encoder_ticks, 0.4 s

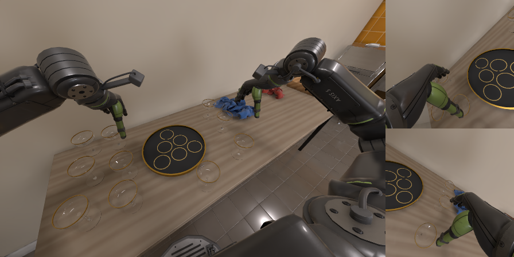R joints 60 80 -29 117 -101 89 -149, 429 -383 266, 0 0 -100, 100 0 0, 96, tips 15 -12 123, 21 106 124, 4 106 125, -13 107 122, -28 104 102. L joints 99 29 -75 108 67 -97 74, 493 65 268, -1 0 -100, -100 0 1, 96, tips 15 12 123, 21 -106 124, 4 -106 125, -13 -107 122, -28 -104 102. Torso joints 375. Base. Head -21 43. Camera 104 -34 549, 68 -26 -68, -36 -93 0
2728,2958,1717,3376,900,3059,355,96,15,-12,123,21,106,124,4,106,125,-13,107,122,-28,104,102,3174,2381,1193,3275,2809,939,2887,96,15,12,123,21,-106,124,4,-106,125,-13,-107,122,-28,-104,102,375,0,0,2048,1808,2534

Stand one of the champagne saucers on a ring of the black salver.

2731,2961,1719,3384,902,3062,361,96,15,-12,123,21,106,124,4,106,125,-13,107,122,-28,104,102,3175,2388,1196,3284,2811,937,2891,96,15,12,123,21,-106,124,4,-106,125,-13,-107,122,-28,-104,102,375,35,-18,2025,1808,2534
